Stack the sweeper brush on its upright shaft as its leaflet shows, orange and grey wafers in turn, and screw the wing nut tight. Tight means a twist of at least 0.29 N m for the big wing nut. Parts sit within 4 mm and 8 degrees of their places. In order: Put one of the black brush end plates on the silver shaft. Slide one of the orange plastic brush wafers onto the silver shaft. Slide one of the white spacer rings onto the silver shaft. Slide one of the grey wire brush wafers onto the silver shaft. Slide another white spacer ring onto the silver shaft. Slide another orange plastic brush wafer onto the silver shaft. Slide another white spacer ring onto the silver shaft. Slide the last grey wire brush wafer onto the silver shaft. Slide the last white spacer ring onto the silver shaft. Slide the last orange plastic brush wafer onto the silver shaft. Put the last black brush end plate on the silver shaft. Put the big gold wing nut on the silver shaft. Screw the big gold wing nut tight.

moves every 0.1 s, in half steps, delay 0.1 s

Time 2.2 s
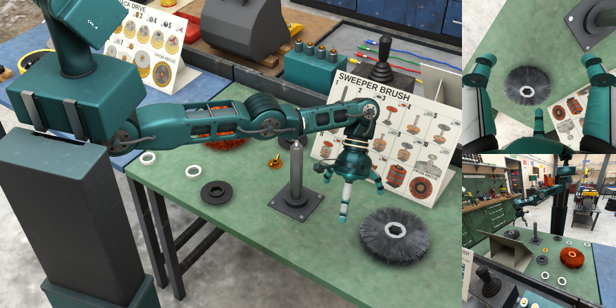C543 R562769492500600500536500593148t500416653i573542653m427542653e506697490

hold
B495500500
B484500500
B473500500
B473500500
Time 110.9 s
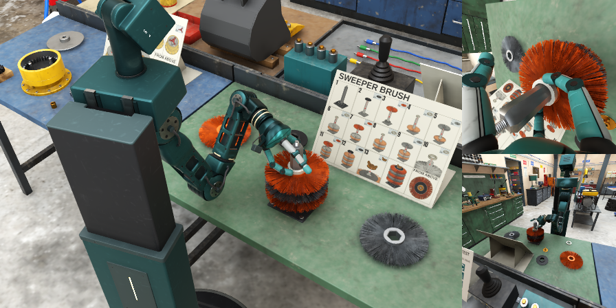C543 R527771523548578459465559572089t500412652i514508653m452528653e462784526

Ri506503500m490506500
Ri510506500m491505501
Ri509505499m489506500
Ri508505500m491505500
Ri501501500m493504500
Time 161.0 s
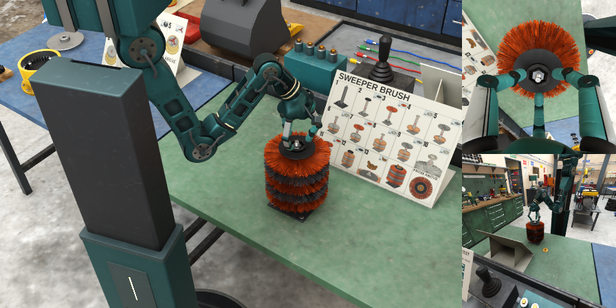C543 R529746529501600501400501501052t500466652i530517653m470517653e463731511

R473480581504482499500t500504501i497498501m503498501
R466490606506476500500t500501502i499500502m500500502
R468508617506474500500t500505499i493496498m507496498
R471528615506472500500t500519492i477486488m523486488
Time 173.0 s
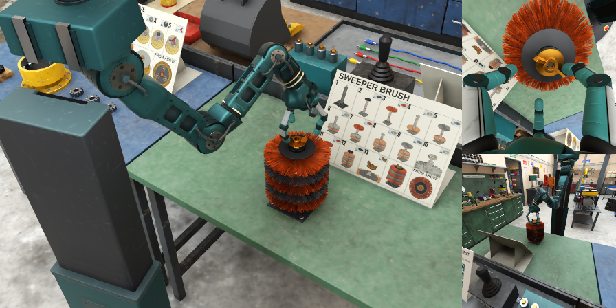C543 R531746539499600499402499518085t500450652i545526653m457525653e468719506

R536500537502484499500i497498499
R553502512i495497499
R554500484
R542500461i494496499
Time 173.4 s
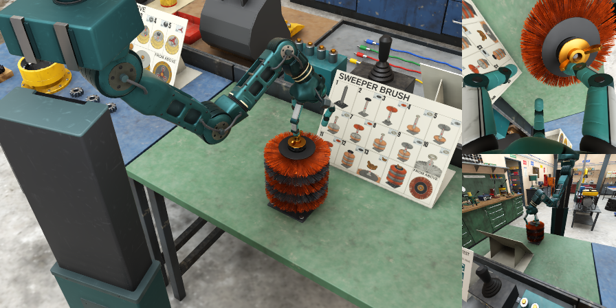C543 R539746544499600499400499508085t500450652i546526652m457525653e473715509

R517500444
R492502439i498499500
R464504451
R448504471i503502501
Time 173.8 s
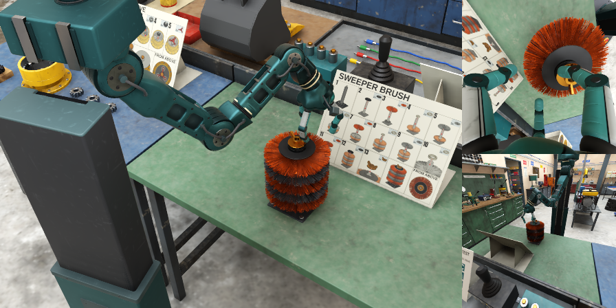C543 R541746534499600500400499509079t500450652i538522651m457525653e474716505

R444504502i505503501
R450504527i506504501
R470502548i506503501
R494502557
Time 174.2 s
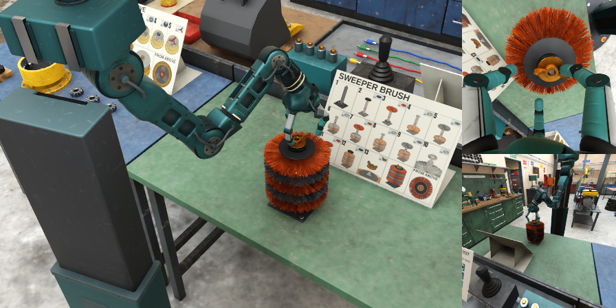C543 R531746536500600500400500508083t500450652i543525652m457525653e468721503

R522502552
R544500536
R553500507i495497500
R552500480i493496500
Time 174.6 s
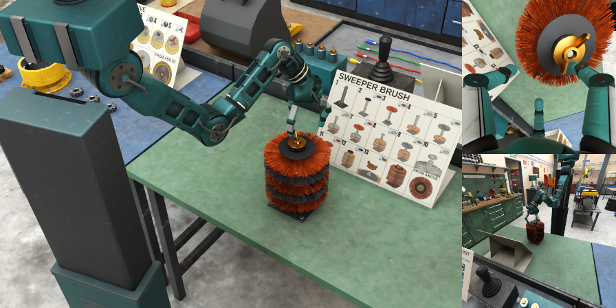C543 R536747545499600499400499508088t500450652i549528653m457525653e471716509

R538500456i493496500
R516500442
R486502441i497499500
R462504451
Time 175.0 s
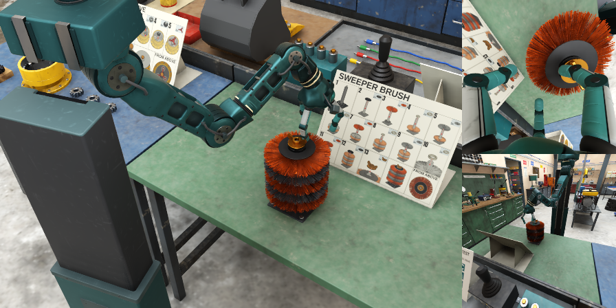C543 R542746537499600500400499509080t500450652i539523653m457525653e475715506

R448504477i503502500
R444504502i506503500
R453504531i507504500
R470504550i506503500
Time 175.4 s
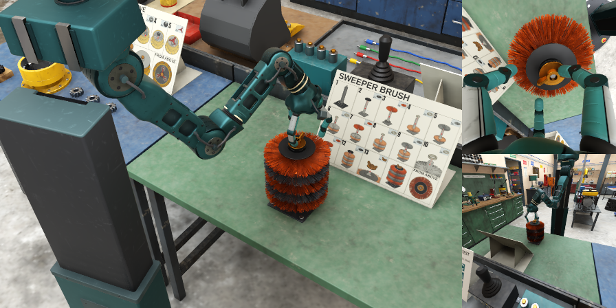C543 R533747534500600500400500508081t500450652i540523652m457525653e469721502

R498502558
R524500551
R546500529
R556500504i495497500
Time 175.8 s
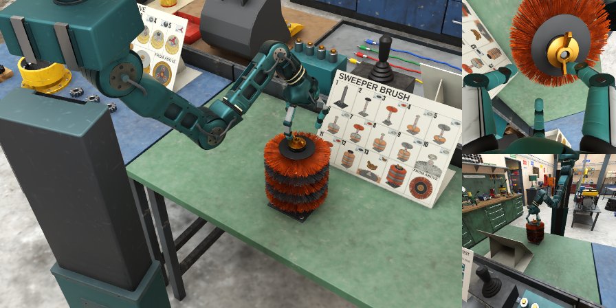C543 R534747544499600499400499508088t500450652i549528652m457525653e470718508

R551500476i493496500
R537500454i493496500
R512502441
R484502440i497499500
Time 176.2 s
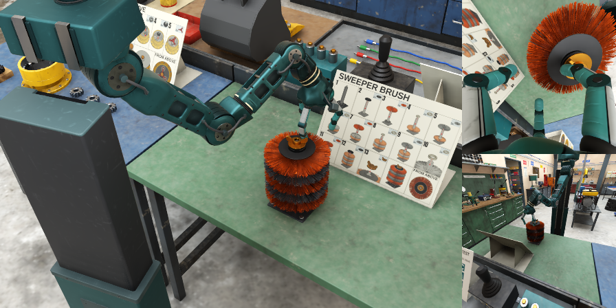C543 R543747539499600500400499509082t500450652i541524652m457525653e475714508

R460504457
R446504478i503502500
R444504508i505503500
R452504533i506504500
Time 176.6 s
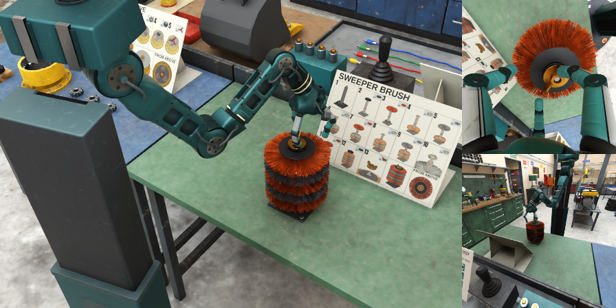C543 R535747533500600500400500509079t500450652i538522652m457525653e470720502

R476502553i505503501
R503502558i503502500
R529502547
R549502528i497498500
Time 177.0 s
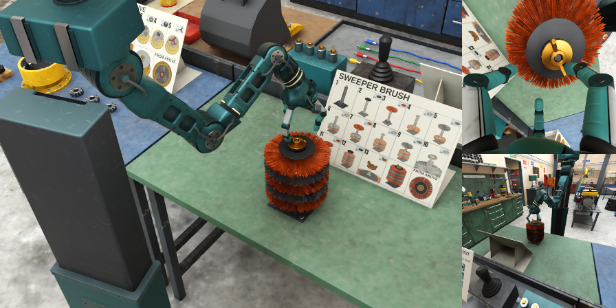C543 R532748543499600499400499508087t500450652i548528652m457525653e468719507

R557500500i495497500
R550498473i493496500
R530500452i493496500
R509502440
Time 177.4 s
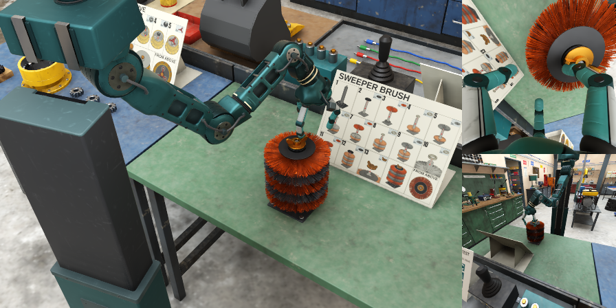C543 R542747542499600500400499509084t500450652i544525652m457525653e475714509

R481502443
R458502457
R446504483i503502501
R444504510i505503501
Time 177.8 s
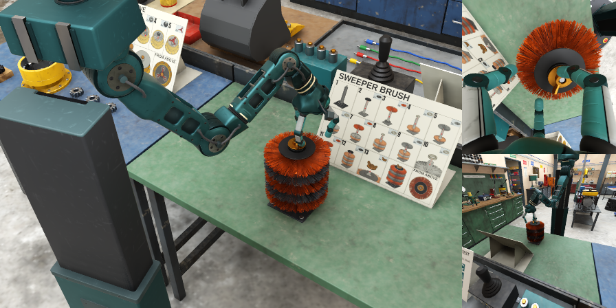C543 R537747533500600500400500509079t500450652i537522652m457525653e471719503

R458504537i506503501
R478502554i505503500
R507500557
R532502546
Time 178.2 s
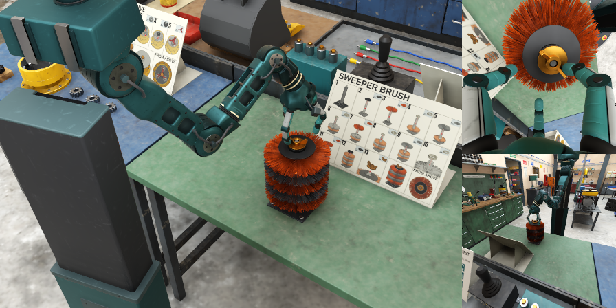C543 R531748540499600499400499508086t500450652i547527653m457525653e467721505

R549502521i497498500
R556500496i494497500
R549500469i493496500
R531500449i494496499
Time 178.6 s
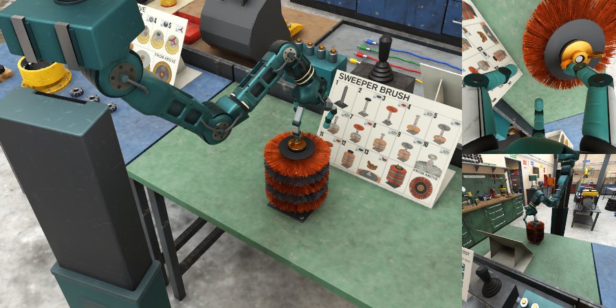C543 R540748544499600499400499509085t500450652i546527653m457525653e473715509

R505500439
R479502444
R462502462
R456504481i504502501
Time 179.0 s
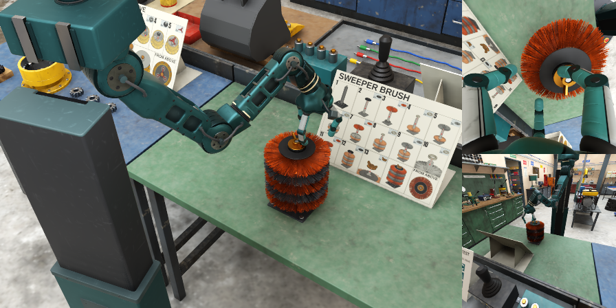C543 R540748534499600500400499509079t500450652i538522651m457525653e473718504

R460504499i505503501
R467504509i506504501
R479502511i506504501
Ri507504501
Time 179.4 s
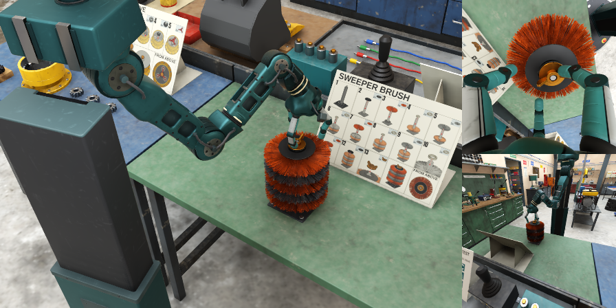C543 R534748533500600500400500508080t500450652i539523652m457525653e468721502

R491500503
Ri505503500
R492500501500500500500t500503500i499500500m502499500
R485502492500488500500t500508500i493496500m507496500
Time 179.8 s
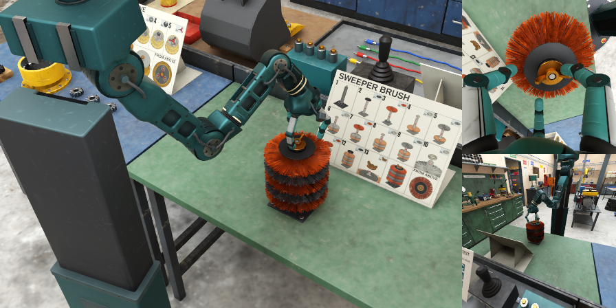C543 R533748533500600499400500507083t500450652i543525653m457525653e467721502

R479502482500476500500t500512500i490494500m510494500
R481502475502472499500t500512500i489494500m510494500
R487500475502474499500t500511500i489494500m511494500
R496500482500484500500t500511501i489494500m511494500
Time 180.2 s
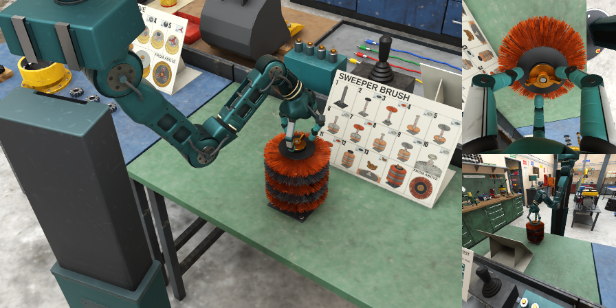C543 R530749530500600500400500490059t500463652i533519653m467519653e464724498

Rt500511501i489494500m511494500
Rt500512500i489493500m511494500
Rt500513500i488493500m511494500
Rt500511499i493496499m502499499
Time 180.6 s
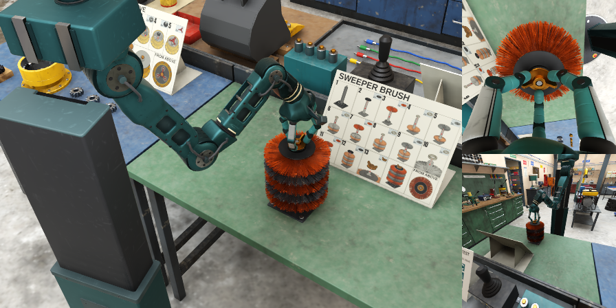C543 R530749528500600500401500486034t500477653i523513654m477513654e463725497

Rt500510494i483490490m517490491
Rt500519488i473484481m527484482
Rt500514491i477487485m522487487
Ri478487487m516491491
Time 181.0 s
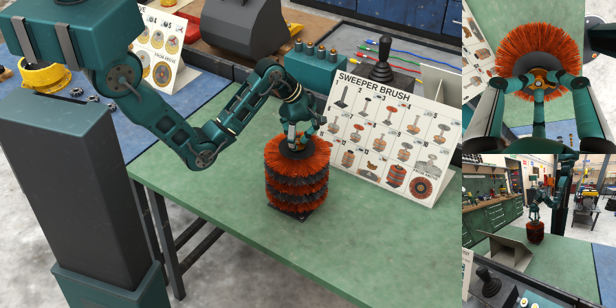C543 R529749528500600499401500486023t500483651i521512653m483510650e464725496

R500500506t500512494i477487487m517490491
Rt500513494i476486486m518490490
Rt500514493i475486485m519489489
Rt500515492i474485484m520488488
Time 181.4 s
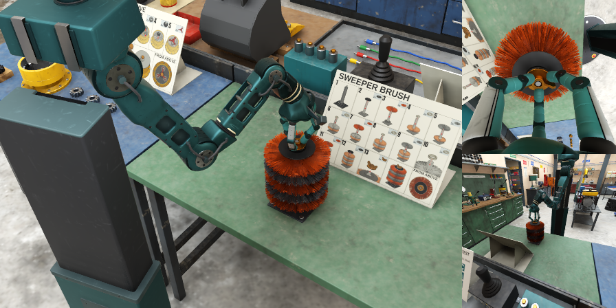C543 R529749528500600499401500486024t500482651i521512653m484510650e464725497

hold
Rt500516491i473484482m522487486
Rt500517491i472483482
Rt500518490i471483480m523486484
Ri470482480m524486484
Rt500519489i469482478m525485483
hold
Rt500520488i467481476m526485481
Rt500521488m527484481
Rt500522487i466480474m528484479
Ri465479474m529483479
Rt500523486i464479472m530483478
hold
R500500506504504499500t500524485i463478470m531482476
R500500506504516499500t500525484i462478469m532481475
R500500506502532499500
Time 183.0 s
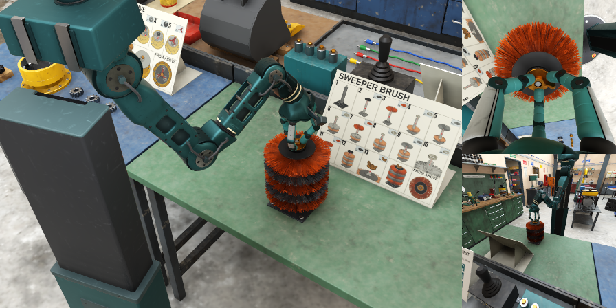C543 R529749528500600499401499488023t500483650i520512653m484509650e464725497

R500500506502540499500
R500500506504540499500
R502498506504540499500
R502498506501542497500
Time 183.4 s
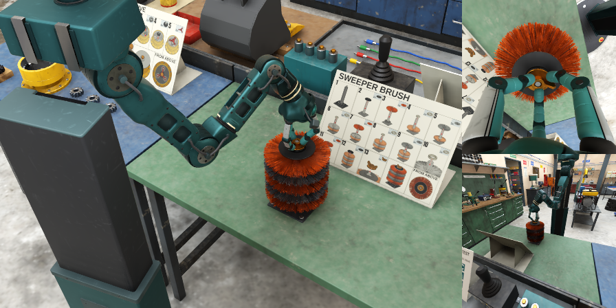C543 R529749528499600499401499515023t500483650i520512653m484509650e464724499

R502500506501542497500
R502498506501540497500
R504498505501536497500
R504498505503530497500
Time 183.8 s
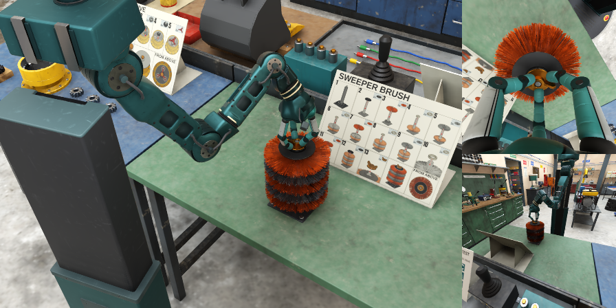C543 R529749528499600499409500542023t500483650i520512653m484509650e466722502

R504498505504522499500t500523486m533481474
R502500506502516499500
R502500506501514497500
R502500506501512497500
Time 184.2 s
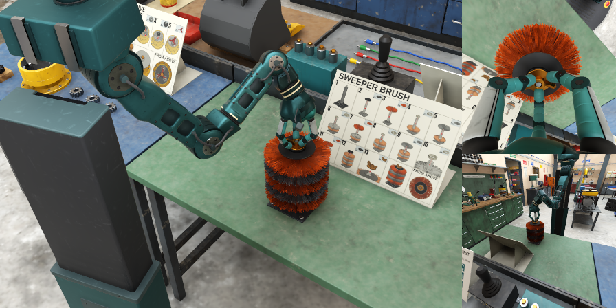C543 R529749527499600499415500553022t500485649i520512653m483510650e467721503

R502500506504512499500
R500500506504510499500t500521488m534480473
R501500508502510499500
R501500508501512497500
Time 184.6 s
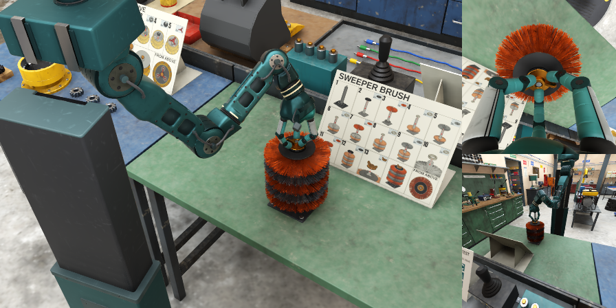C543 R529749527499600499419500558022t500485649i520512653m483510650e468721504

R499504504502512499500t500518489i470483476m530483477
R499506504502512499500i471483477m529483478
R499506504501510502500i470483476m530483477
R499508504499512503500t500517489i469482475m531482476
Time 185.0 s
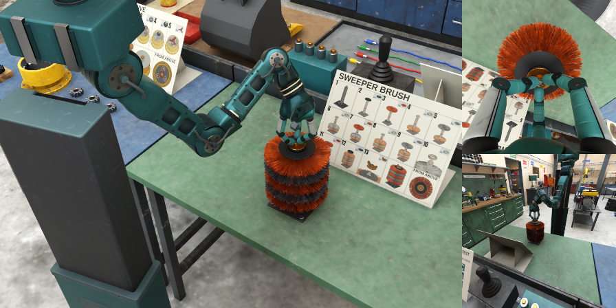C543 R529748528501600500423500564011t500491647i513508649m486508649e468720504

R499508504500520500500
R497508505500526500500
R499508504501526502500
R500508506499522503500
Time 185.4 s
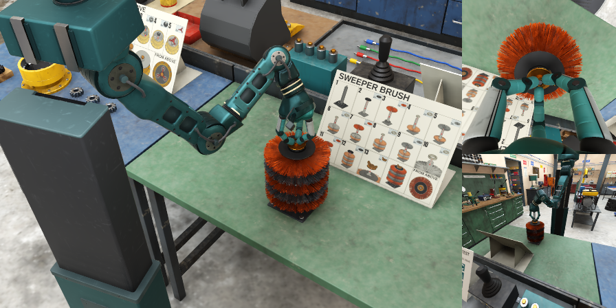C543 R529748528501600500432500573011t500491647i513507650m486508649e469719505

R500508506498516501500
hold
hold
R500508506501504502500t500501497i485492489m516491489
Rt500484501i509505499m490506500
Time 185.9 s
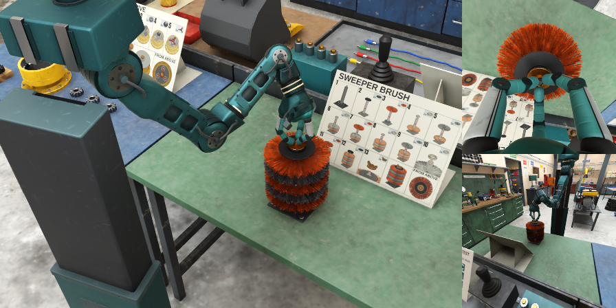C543 R529748528501600500437501578011t500490647i513507650m485508649e470718506

Rt500486499i508505498m492505498
Rt500484500i508505498m492505498
Rt500479502i509505498m490506499
Rt500481503i511506500m486508502
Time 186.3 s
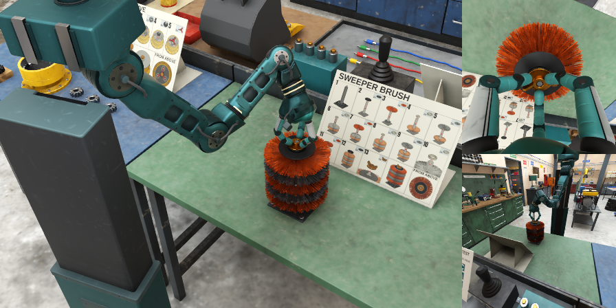C543 R530749528500600500438500578030t500476646i518511647m479512647e470718506

Rt500488503i514508502m484509502
Ri519511504m484509501
Ri519511503m490506500
R502500499t500497501i517510502m494503501
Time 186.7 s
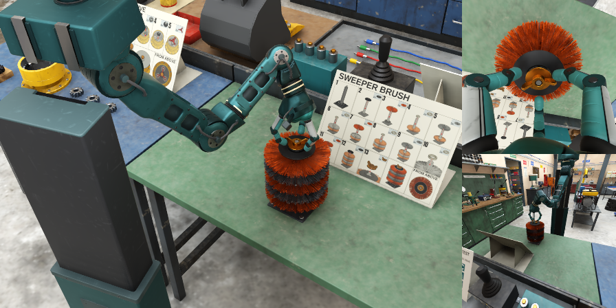C543 R529749528500600500438500579065t500459649i533519648m463522649e470718506

Rt500494502i506504502m498501503
Rt500493502i500500502m499501503
R499498498499500498500t500493502m499501503
R495492497502494493500t500490501i503502501m494503501
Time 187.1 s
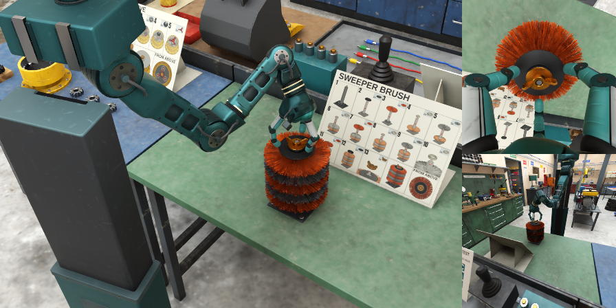C543 R529749528500600500438500579083t500454651i546527651m457525651e470718506

R488484496506486485500t500486501i509505501m490506501
R472466486508476474500t500483500i513508500m486508500
R454446476510470467500i510506500
R439432468513468464500
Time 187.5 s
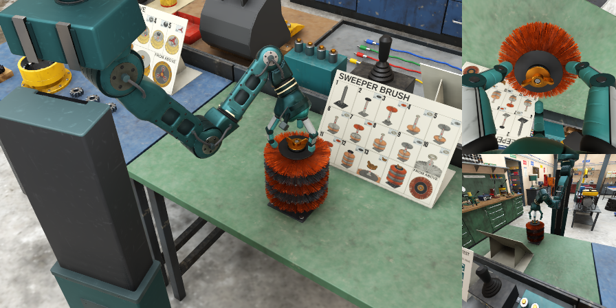C543 R527745527511599504431504572106t500439653i553531653m447530653e464723503

R436430467513470464500
R451446472509476471500
R469464483504484482500
R485484494501492491500
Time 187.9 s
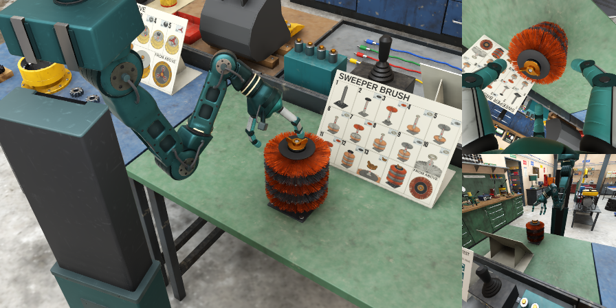C543 R516731521533593517420518557119t500432652i558534653m441534652e450730493

hold
hold
hold
hold
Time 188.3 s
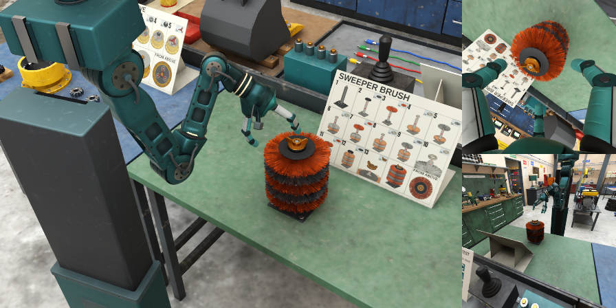C543 R514729520536591519419521555119t500432652i558534653m441534652e447731492

hold
hold
hold
hold
